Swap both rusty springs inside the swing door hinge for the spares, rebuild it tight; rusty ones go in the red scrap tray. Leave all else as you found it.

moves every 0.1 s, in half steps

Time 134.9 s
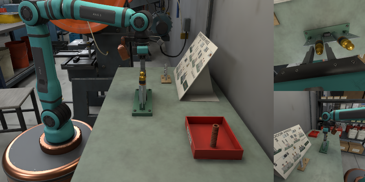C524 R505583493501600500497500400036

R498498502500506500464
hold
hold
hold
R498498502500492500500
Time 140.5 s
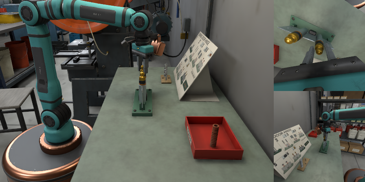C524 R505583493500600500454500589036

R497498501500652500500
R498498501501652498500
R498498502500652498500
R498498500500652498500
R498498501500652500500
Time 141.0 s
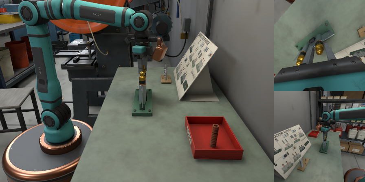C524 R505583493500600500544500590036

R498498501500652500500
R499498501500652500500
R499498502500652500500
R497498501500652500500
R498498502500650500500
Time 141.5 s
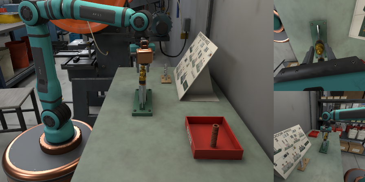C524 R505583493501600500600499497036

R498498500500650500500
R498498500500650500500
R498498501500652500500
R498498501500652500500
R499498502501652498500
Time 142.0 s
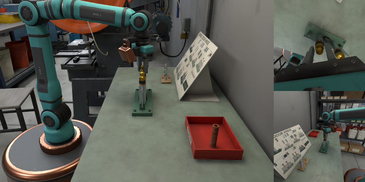C524 R505583493500600499549499413036

R499498502501626498500
R497498501502582501500
R498496500502540500500
hold
R498496500500504500464
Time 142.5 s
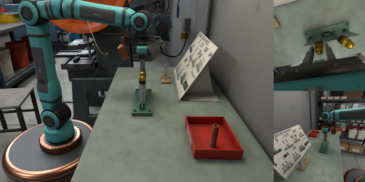C524 R505583493500600500494500400036

R498498502
hold
hold
R498498502500474500500
R498498502500430500500
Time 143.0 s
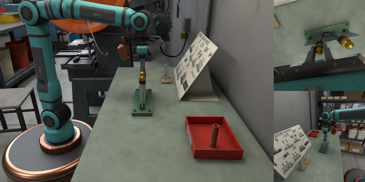C524 R505583493500600500499500400027

R498498502498388500500
R498498502498362500500
R498498502498352500500
R497498501498350499500
R499498502500348500500
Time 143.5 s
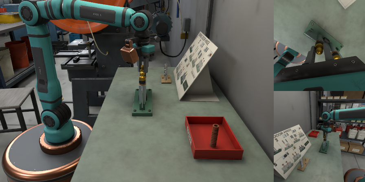C524 R505583493500600500579500439027

R499498501500348500500
R498498501498348501500
R499498503497348499500
R498498502498348500500
R498498502500348500500
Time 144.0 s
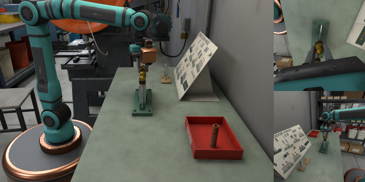C524 R505583493500600499593500538027

R497498503500348500500
R496498503500348500500
R496498502500348500500
R497498502500348500500
R496498502500348500500
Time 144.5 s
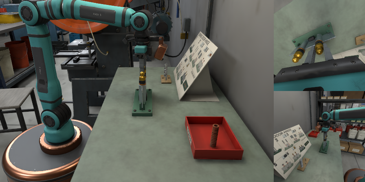C524 R505583493500600500515500599027

R496498501498348500500
R496498502498350500500
R496498501498350500500
R497498501499350502500
R497498501499348502500
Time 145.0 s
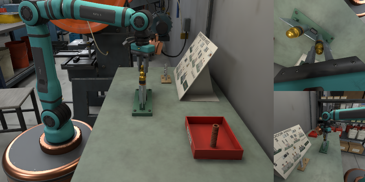C524 R505583493500600500423500564027

R497498500499348501500
R496498501498348501500
R496498501498348501500
R498498500498348500500
R498498500498348500500
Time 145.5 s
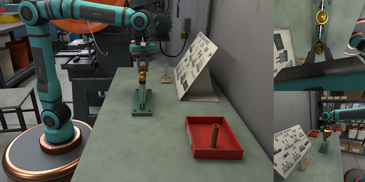C524 R505583493500600500406500466027

R498498501500348502500
R497498501499374502500
R497498500499418502500
hold
R498498501500486500500
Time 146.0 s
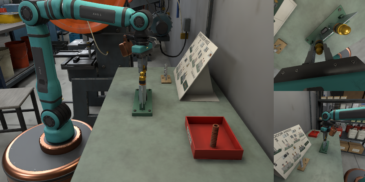C524 R505583493500600500447500415027

hold
hold
hold
R498498501498500501510
R498498501498500501509
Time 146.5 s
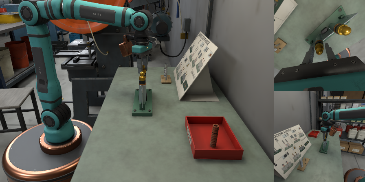C524 R505583493500600500448500415037

hold
hold
R498498501500508500500
R498498501502546499500
R498498501502590499500
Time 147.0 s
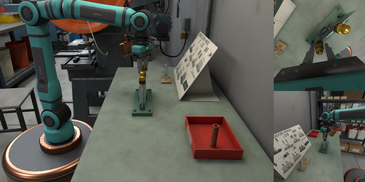C524 R505583493500600500439500421036

R498498501501628497500
R497498500500644500500
R497498500500650500500
R497498501500650500500
R498496501500652498500
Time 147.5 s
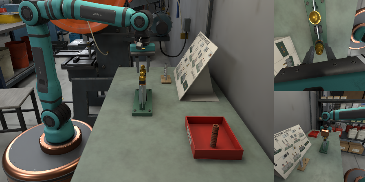C524 R505583493500600500400500506036

R498496502500652498500
R498496500500652498500
R498498501500652500500
R498498501500650500500
R499498501501650499500
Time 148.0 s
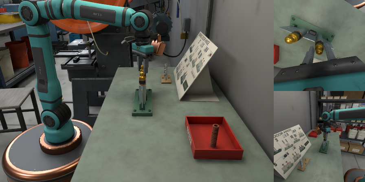C524 R505583493500600500454500589036

R497498501501652498500
R497498501501652498500
R498498502500652500500
R498498502500652500500
R498498500500652500500
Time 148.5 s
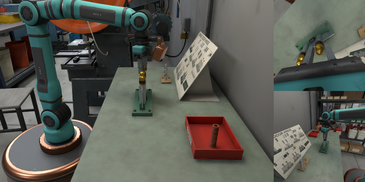C524 R505583493500600500544500590036

R498498501500652500500
R498498501500650500500
R499498502500650500500
R499498502500650500500
R498498501500652500500
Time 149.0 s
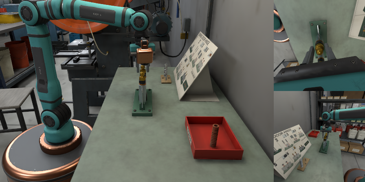C524 R505583493500600500600500498036

R498496500500652500500
R498498500500652500500
R498498501500652500500
R498498501500652500500
R499498501500652500500
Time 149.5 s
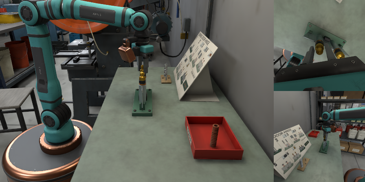C524 R505583493500600500549499413036

R499496502500644500500
R497498501500606500500
hold
R498498500
R498498500502506500464
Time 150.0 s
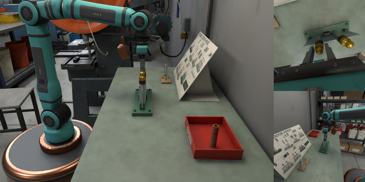C524 R505583493500600499494499400036

hold
hold
hold
R498498502500492500500
R498498502500454500500
R498498502500408500500
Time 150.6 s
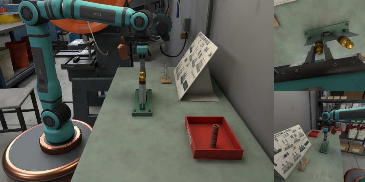C524 R505583493500600500499500400027

R498498502500372500500
R498498502500356500500
R499498502500352500500
R499498502500350500500
R499498502500348500500
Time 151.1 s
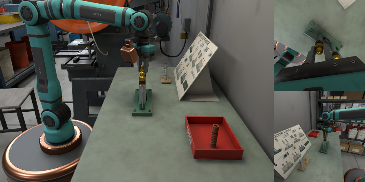C524 R505583493500600500579500439027

R498498501500348500500
R497498504500348500500
R499498502498348500500
R498498502498348500500
R497498504498348500500
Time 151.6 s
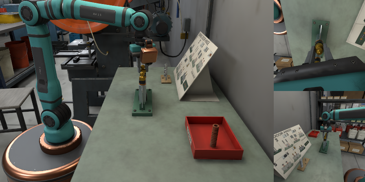C524 R505583493500600500593500537027

R497498503500348500500
R496498502500348500500
R497498503499348501500
R497498502498348501500
R496498501498348501500
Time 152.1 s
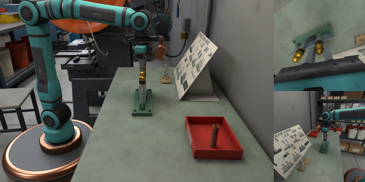C524 R505583493501600500515500599027

R496498503498348500500
R496498502498348502500
R496498501499350502500
R497498501499350502500
R497498500500348500500
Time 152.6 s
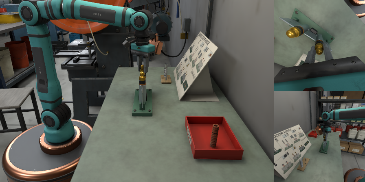C524 R505582493500600500423500563027

R496498501498348501500
R496498502498348501500
R496498501498348501500
R498496500500348500500
R498496500500348502500
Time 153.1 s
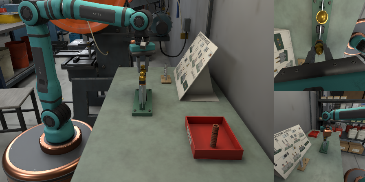C524 R505582493501600500406500466027

R497496501499356502500
R497498501499394502500
hold
hold
hold
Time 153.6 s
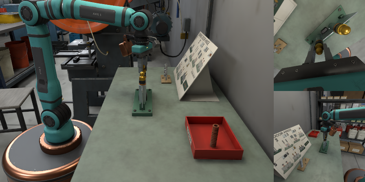C524 R505582493500600500447500415027

hold
hold
R498498501500500500510
R498498501500500500509
hold
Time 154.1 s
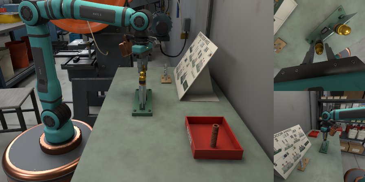C524 R505582493500600500448500415036

hold
R498496501498524501500
R498496501500566500500
R498496501499608498500
R498498501499634498500
R497498500500644500500
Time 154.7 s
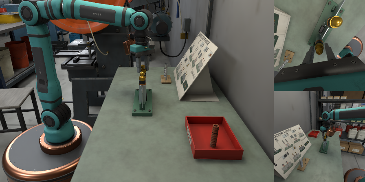C524 R505582493500600500416500446036

R497498501500648500500
R498498499501648498500
R498498502500648498500
R498498502500648498500
R498498500500648500500
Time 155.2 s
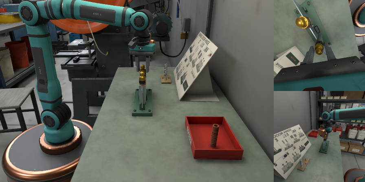C524 R505582493500600500410500543036

R498498501500648500500
R498498501502648499500
R499498501500624497500
R497496501499582497500
hold
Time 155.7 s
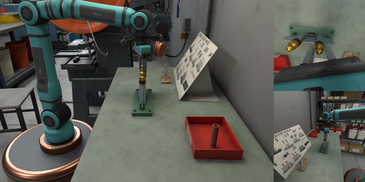C524 R505582493500600500478500598036

R498498502500514500500
R498498502500502500464
R498498502500500500500
hold
hold
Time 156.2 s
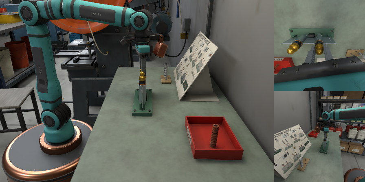C524 R505582493500600500484500599027

R498496502500492500500
R498494502500476500500
R498494502500448500500
R498494502500412500500
R498492501500384500500
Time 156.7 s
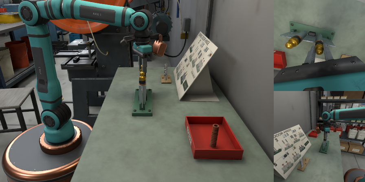C524 R505582493500600500455500589027

R499492502500368500500
R499492502500364500500
R499494501499362501500
R497494502498360501500
R497494504498360501500
